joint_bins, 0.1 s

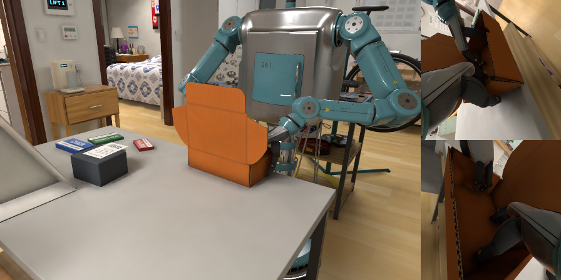R joints 38 26 -59 102 30 -60 17, 454 -42 16, 2 0 -100, 73 68 2, 87, tips 15 -5 124, 21 97 126, 3 98 125. L joints 30 40 -53 114 31 -54 -17, 444 124 27, 36 15 -92, -37 93 1, 33, tips 16 -30 125, 21 -73 126, 5 -83 126. Torso joints 331. Base. Camera 1199 477 415, -76 -56 -34, -60 80 1

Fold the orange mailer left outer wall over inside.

128 128 128 128 128 128 128 228 128 128 128 128 128 128 128 128 128 131 129 125 125 131 135 117 69 128 126 128 128 129 128 128 131 128 128 128 128 128
